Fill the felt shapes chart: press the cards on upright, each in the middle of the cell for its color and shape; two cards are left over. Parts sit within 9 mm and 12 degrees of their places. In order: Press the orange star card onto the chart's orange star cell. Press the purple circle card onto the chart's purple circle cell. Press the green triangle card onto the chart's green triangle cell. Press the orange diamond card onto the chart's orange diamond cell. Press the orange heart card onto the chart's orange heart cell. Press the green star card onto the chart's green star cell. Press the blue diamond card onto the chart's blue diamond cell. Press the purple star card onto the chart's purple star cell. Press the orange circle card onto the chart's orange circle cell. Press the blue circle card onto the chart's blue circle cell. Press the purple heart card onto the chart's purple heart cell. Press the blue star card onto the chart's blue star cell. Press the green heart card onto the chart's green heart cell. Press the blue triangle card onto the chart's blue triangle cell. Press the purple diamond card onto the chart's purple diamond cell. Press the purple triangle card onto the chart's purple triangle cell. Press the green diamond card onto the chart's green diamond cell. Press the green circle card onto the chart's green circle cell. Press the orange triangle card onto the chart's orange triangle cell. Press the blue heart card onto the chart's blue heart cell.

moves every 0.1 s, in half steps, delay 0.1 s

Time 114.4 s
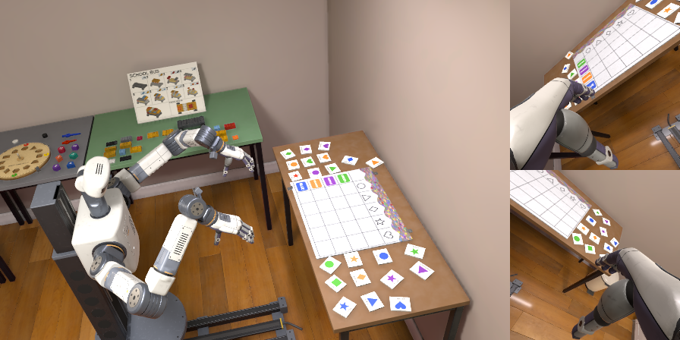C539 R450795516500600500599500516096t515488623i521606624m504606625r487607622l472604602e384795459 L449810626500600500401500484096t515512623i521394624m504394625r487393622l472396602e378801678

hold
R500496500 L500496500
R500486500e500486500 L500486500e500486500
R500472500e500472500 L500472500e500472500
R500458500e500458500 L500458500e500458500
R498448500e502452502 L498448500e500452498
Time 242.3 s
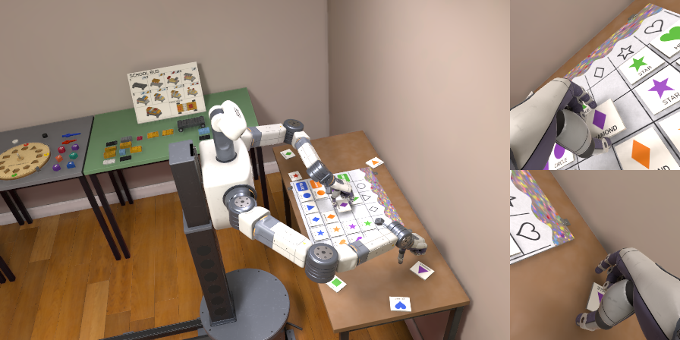C539 R610857534498600499582502558050t515502625i515591625m506543574r490540566l478539559e522792481 L559859613500600500401500485035t514488625i515421626m506457571r490460563l479460557e512811690

R541530462500492498500 L504528480
R528538476500494498500 L501528494
R513528489 L500522502
L500510502
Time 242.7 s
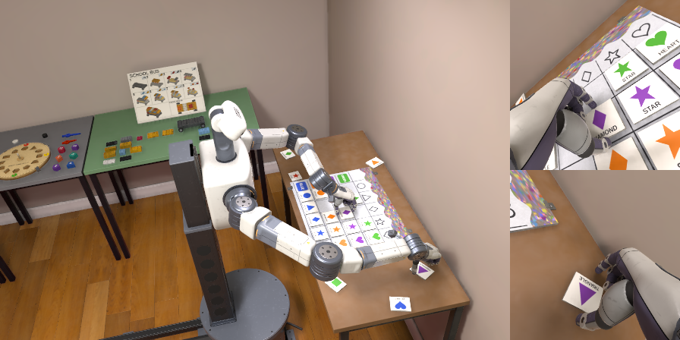C539 R619862526499600500578501562050t515502625i515591625m506543574r490540566l478539559e525798487 L560864608500600500401500484035t514488625i515421626m506457571r490460563l479460557e514814684

R500500500
hold
hold
R500514498t500511500i500489500 Lt500499500i500502500
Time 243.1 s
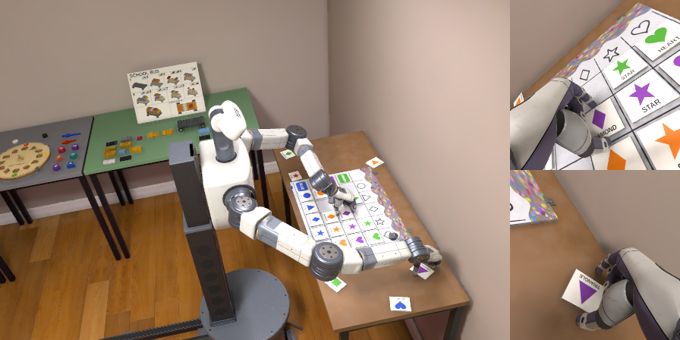C539 R620864525500600500578500563050t515502625i515591625m506543574r490540566l478539559e526799487 L560865608500600500401500484034t514487625i515420626m506457571r490460563l479460557e513815685

R500524498t500502500i500498500m500500499r500500499 Lt500501500i500501500
R500522500t500502500i500498500m500501500r499500500 L500500500t500502500i500498500
Rt500503500i500496500m500500501r500500501 L500496500t500504500i500497500
Rt500503500i500496500m500500501r500500501 L496488499
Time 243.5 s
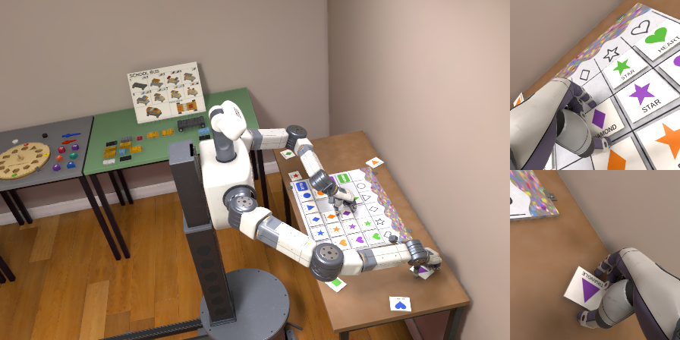C539 R620867525500600500578500563043t515507625i515586626m506544574r490540566l478539559e526801488 L560865608500600500401500484035t515488625i514418626m506457571r490460563l479460557e513815685

R500502500t500503500i500496500 L490480498499500504500
Rt500503500i500497500 L471482493497500512500
L455490490496500518500t500501500i500499500m500500501r500500501l500500501
Rt500501500m500500499r500500499 L457500490498500518500m500500502r500500502
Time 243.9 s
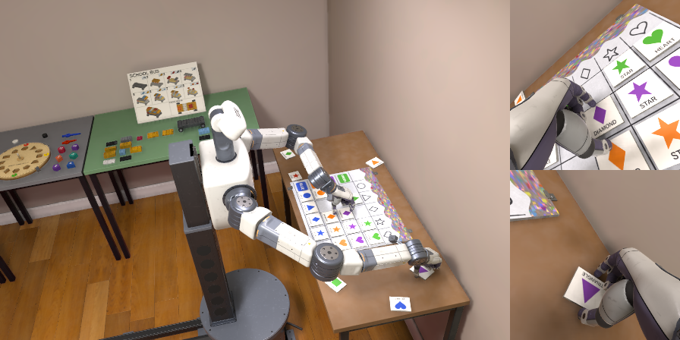C539 R620867525500600500578500563038t515511625i515583626m506544575r490540566l478539559e526801488 L556862607495600499401495484039t514491625i514417626m506457571r490460563l479460557e513814685

Rt500501500i501497500m500500498r500500498l501500499 L473506494499500512500t500499500m500500502
R500504500m500500497 L488522497m500500502l500501501e498506500
R500506500r500501498l500500498 L496534499r500500501e496510501
R500504500t500501500i500497500 L498514500500500502500i501499500e500500502
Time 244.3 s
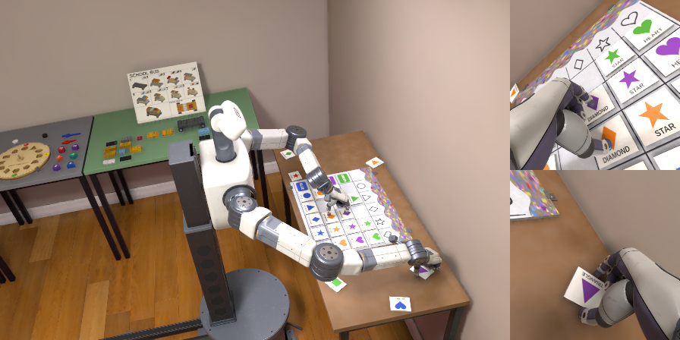C539 R620867525500600500578500563036t515512625i515582626m506544572r490540565l479539558e526801488 L551863606489599498402489484039t515490625i514417625m506457574r490460565l478461559e513815684

Rt500501500m500500499 L498492502
Rt500502500r500500499 L500488500
L502488500
hold
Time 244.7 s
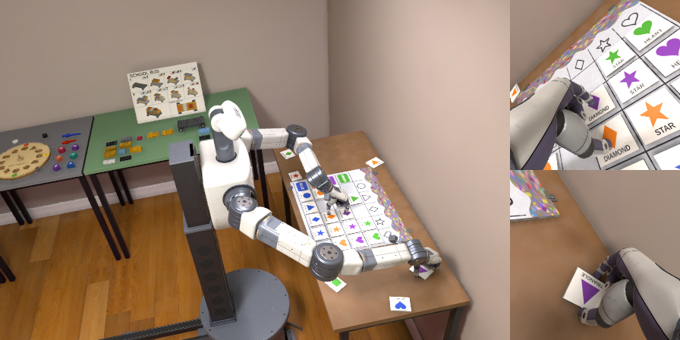C539 R620867525500600500578500563036t515511625i515579625m506544571r490541563l478539557e526801488 L551861606488599498402488484039t515490625i515416626m506457574r490460566l478461559e514814685

hold
hold
R500502498 L498490510t500508500i500493500
R500500498 L491480521500498500500
R500494498 L485476538500496498500
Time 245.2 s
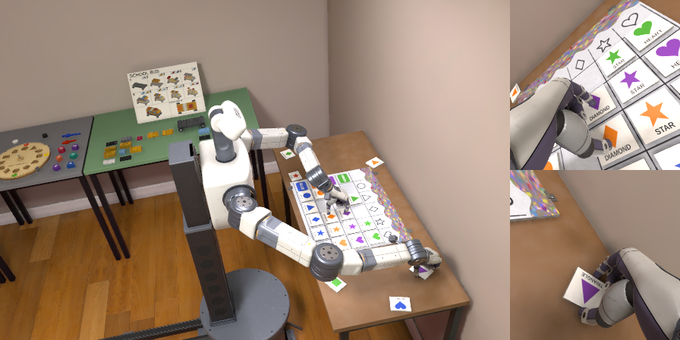C539 R620867525500600500578500563035t515512625i515580626m506544571r490541563l478539557e526801488 L551861606488599498402488484042t514492625i515414626m506457574r490460566l478461559e514814685

R500488500500498500500t500503500i500498500 L481482549500496498500
R496472509500488500500 L478488563500496498500
R490458518500478500500 L472494570500496498500
R482456533500466500500i500497500 L471498573500496498500e454492566
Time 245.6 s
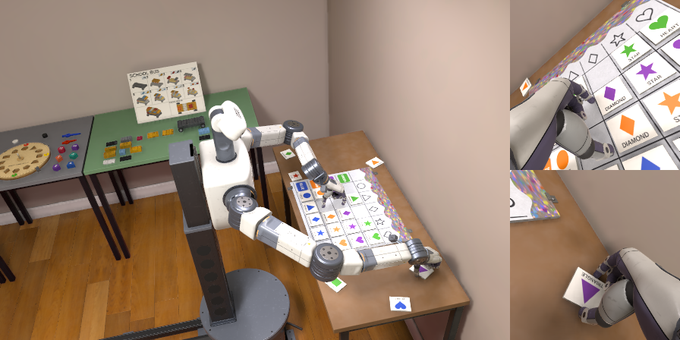C539 R620865525500600500576500565035t515512625i515580626m506544571r490541563l478539557e526800488 L547857615489599498402489482051t515498625i515409626m506457574r490460566l478461559e510812693

R474466541500460500500 L471500573500496498500e453486563
R467480554500458500500 L471500573500496500500
R464490560500458500500 L472500572500496500500
R462498561500458500500e511500513 L472500572500496498500
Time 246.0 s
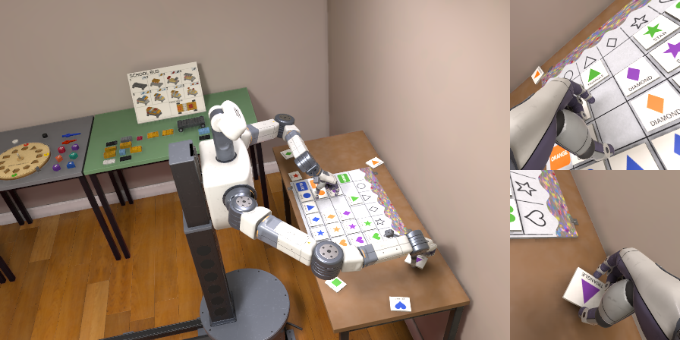C539 R615858533500600500558500581035t515512625i515580626m506544571r490541563l478539557e526799488 L542856630491600498403491479051t515498625i515409626m506457574r490460566l478461559e500810706

R462500561500458502500 L472500572500496498500
R462500561500458502500 L471500573502494498500
R461500563500458500500 L472502572
R464500562502458500500 L472502572500496498500
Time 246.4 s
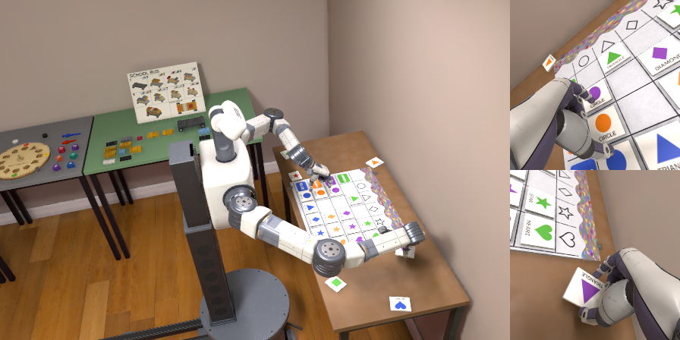C539 R608857545500600499533501595035t515512625i515580626m506544571r490541563l478539557e528799491 L536856644492600498403492476051t515498625i515409626m506457574r490460566l478461559e487808718

R464500560502458500500 L472500572500496498500
R462500561500456500500 L473500574500496498500e419470543
R462500561500456500500 L471500573500496498500e418464537
R462500561500458500500 L471500573500494498500e414466534
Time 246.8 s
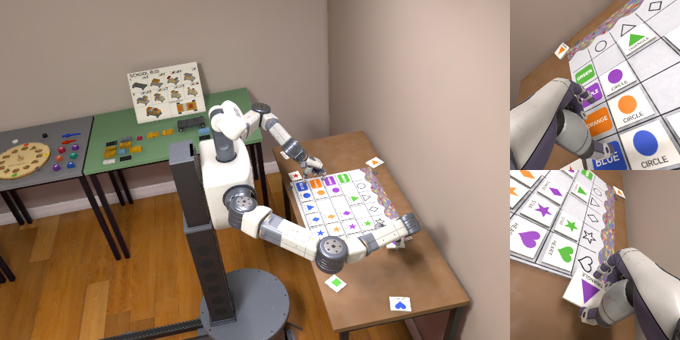C539 R600857557500600500504500600035t515512625i515580626m506544571r490541563l478539557e531801496 L531856658493600498404493473051t515498625i515409626m506457574r490460566l478461559e472804727

R464500562500458502500e520496539 L472500572
R462500561500458502500 L472500572500496498500
R464498562500458500500 L472500572500496498500
R462500561500458500500 L471500573500496498500
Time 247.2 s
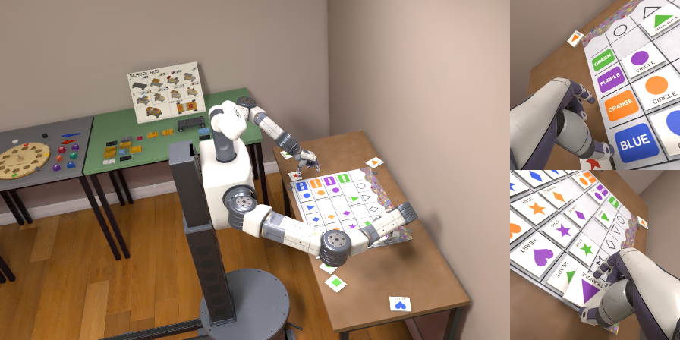C539 R593857569500600500476500597035t515512625i515580626m506544571r490541563l478539557e535801503 L525856672495600498405494470051t515498625i515409626m506457574r490460566l478461559e455797733

R462500561500458500500 L471500573500496498500
R462502561500458502500 L471500573502496498500
R461502563500458502500 L471500573502494498500
R461500563500458502500e517498559 L474500572
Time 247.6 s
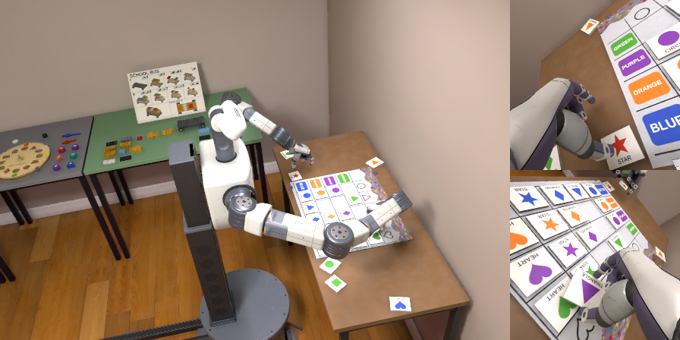C539 R585857581500600500449500586035t515512625i515580626m506544571r490541563l478539557e538802512 L520856686496600498405496468051t515498625i515409626m506457574r490460566l478461559e438791735

R462500561500456500500e515494559 L474500572500496498500
R462498561500456500500 L471500573500496498500
R464500562500458500500 L471500573500494498500
R464500562500458500500 L471500573
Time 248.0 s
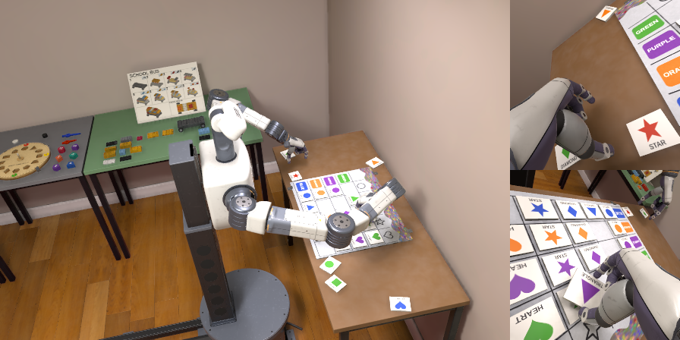C539 R578857593500600500426500568035t515512625i515580626m506544571r490541563l478539557e541801524 L514856700497600499406497465051t515498625i515409626m506457574r490460566l478461559e423784733

R462500561500458500500 L471502573500496498500
R462500561500458500500 L472504572500496498500
R462500561500458500500e502494574 L472508570500496498500
R462500561500458500500e499492578 L475512564500496498500
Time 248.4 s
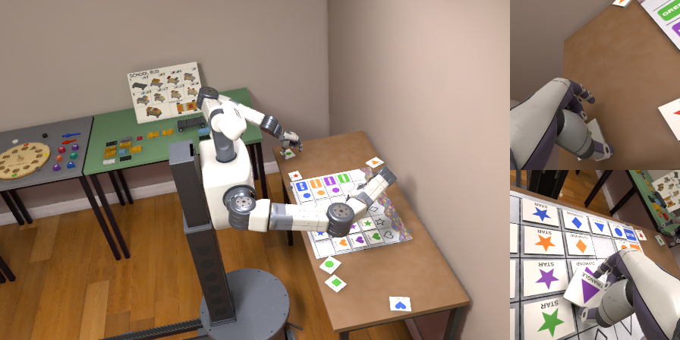C539 R570857605500600500410500544035t515512625i515580626m506544571r490541563l478539557e543802537 L509857714498600499407498462051t515498625i515409626m506457574r490460566l478461559e413778730

R464500562500458500500e495492579 L477518554500496498500e477494491
R464502562500458500500 L483530539502496498500
R464504562500458500500 L490536524
R465508556500458500500 L495528511
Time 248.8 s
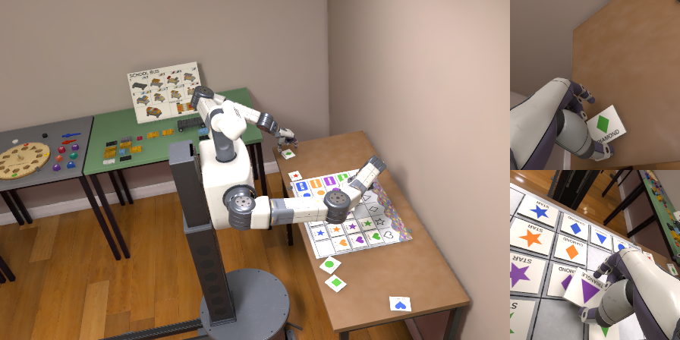C539 R563857617500600500401500517035t515512625i515580626m506544571r490541563l478539557e542801553 L504860725500600500408499460051t515498625i515409626m506457574r490460566l478461559e408776728

R471512547500460500500
R478518532500468500500 L500502500
R487522520500476500500
R494530509500486500500
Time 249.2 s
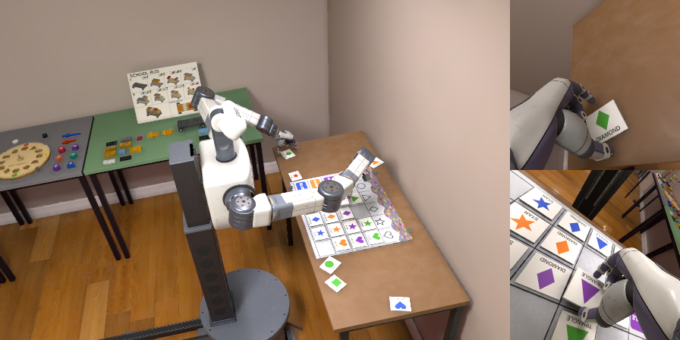C539 R557860626500600500400500490035t515512625i515580626m506544571r490541563l478539557e538801567 L504864727500600500409500459051t515498625i515409626m506457574r490460566l478461559e409776728

R499530504
R500522500
hold
R500502500
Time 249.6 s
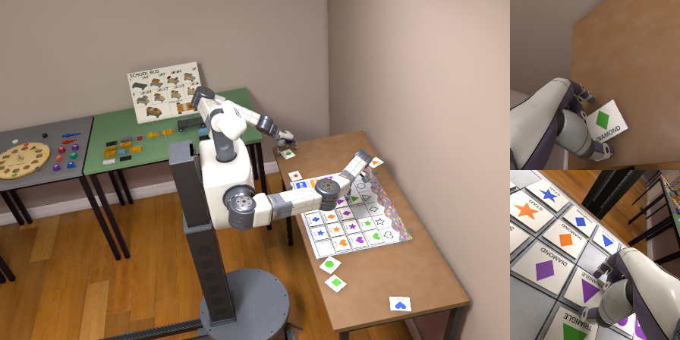C539 R556865628500600500401500484034t515513625i515580626m506544571r490541563l478539557e536804571 L504864727500600500409500459051t515498625i515409626m506457574r490460566l478461559e409776728

hold
hold
Rt499501500i500498500 L502514500t500490500i500511500
Rt499500500i500499500 L502524500
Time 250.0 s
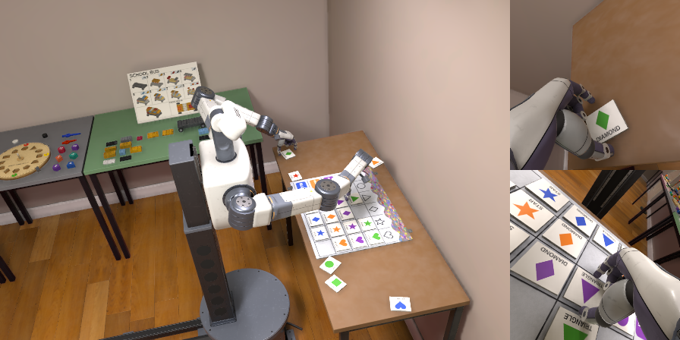C539 R556865628500600500401500484034t515513625i515580626m506544571r490541563l478539557e536804571 L504864727500600500409500459050t515498625i515409626m506457574r490460566l478461559e409776728

Rt500498500i500502500 L502522500t500491500i500503500
R502496500t500496500i500503500 L500508502500498500500t500499500i500501500m500500499r500500499
R504488501500500498500 Lt500499500i500501500m500500498r500500498l501500499
R510482500501500496500
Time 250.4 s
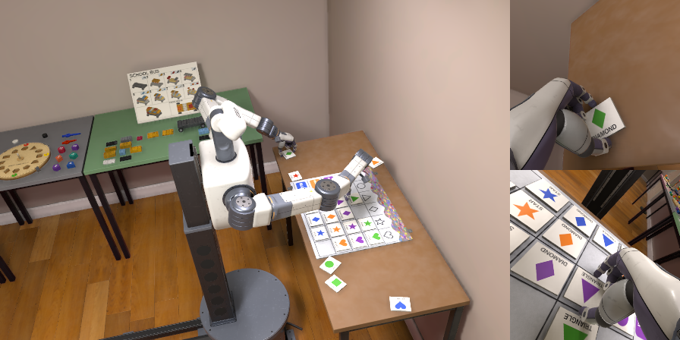C539 R557864628500600500401500484036t515512625i515583626m506544571r490541563l478539557e536804571 L504867727500600500409500459037t515489625i515418626m506457573r490460565l478461559e411777729

R530484503501500488500 Lm500500498l501499498
R546490504502500482500t500499500i500501500m500500501r500500501l500500501 L500504500i500502500r500500499
R544498506502500482500m500500502r500500502l500500502 Lt500498500
R530506505503500488500m500500502 Li500503500
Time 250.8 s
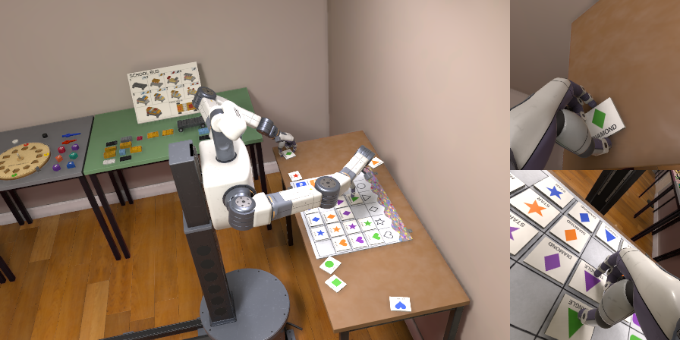C539 R563862628509600501402509484039t515509625i515584626m506544572r490541564l478539558e536801572 L504867727500600500409500459037t514489625i515418626m506457571r490460564l479460557e411777729

R514524503m500500502r500500502
R506534501l501500501 L500506500
R502514500e500500502 L500504500
R504494501e507486489
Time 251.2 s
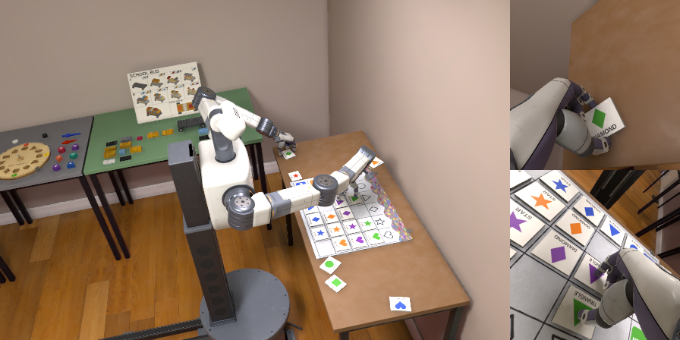C539 R565863628511599502402511484039t515509625i514583625m506544574r490541566l479539559e535801574 L504867727500600500409500459035t515487625i515419626m506457571r490460563l479460557e411777729

R506488501i501502500
hold
hold
hold
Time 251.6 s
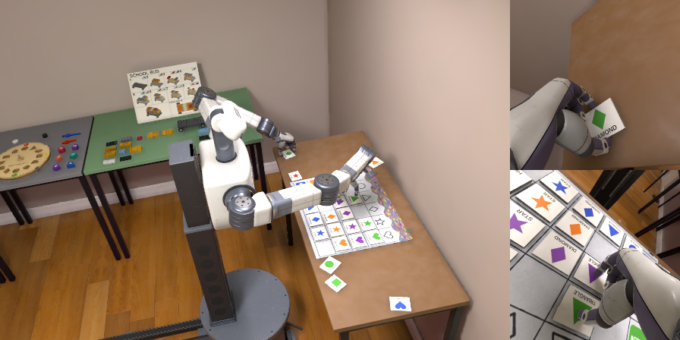C539 R566861628512599502402512484040t515509625i515584625m506544574r490541566l479539560e536799573 L504867727500600500409500459035t514489625i515420626m506457571r490460563l479460557e411777729

hold
hold
R495490493500504500500t501493500i500506500 L500502500
R494478482500510500500i500507500 L500500500
R489476465500516502500 L500496500
